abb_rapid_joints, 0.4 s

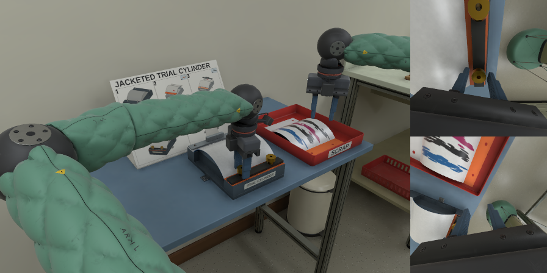R joints 131 72 -115 118 -73 97 99, 621 -435 186, -1 0 -100, -82 -57 1, 41. L joints 105 14 -99 101 -77 82 -23, 672 -159 79, 0 0 -100, -95 31 0, 41. Torso joints 526. Base. Camera 150 355 597, 70 -52 -49, -60 -80 -2
T_ROB_R: MoveAbsJ [130.8,72.2,-115.5,117.7,-73.4,96.8,99.1], vmax, fine, tool0;
T_ROB_R: g_MoveTo 40.7;
T_ROB_L: MoveAbsJ [105.3,13.9,-98.7,101.3,-76.7,82.3,-22.6], vmax, fine, tool0;
T_ROB_L: g_MoveTo 41.4;
Set_torso [526.5];
Set_base [0.0,0.0,0.0];

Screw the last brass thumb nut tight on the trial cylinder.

T_ROB_R: MoveAbsJ [130.7,72.2,-115.5,117.8,-73.4,96.6,99.1], vmax, fine, tool0;
T_ROB_L: MoveAbsJ [108.8,13.2,-102.8,101.3,-73.7,78.6,27.4], vmax, fine, tool0;
Set_torso [527.8];
